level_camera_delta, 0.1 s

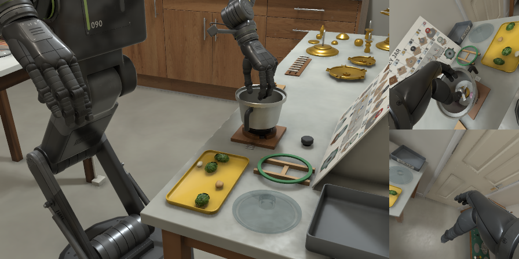R -219 264 614, 0 100 0, 76 0 -65, 96, tips 15 -12 123, 21 106 124, 4 106 125, -13 107 122, -28 104 102. L 159 440 1081, 0 100 0, -57 0 82, 35, tips 15 -22 125, 24 -73 125, 7 -72 125, -10 -43 58, -21 -40 53. Base. Camera 584, -1 46 89, 100 3 0

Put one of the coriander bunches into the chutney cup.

R500500501500500500500 L492472484500495500530t500516500i500484500m500484500r500503505l500501503 B500500500
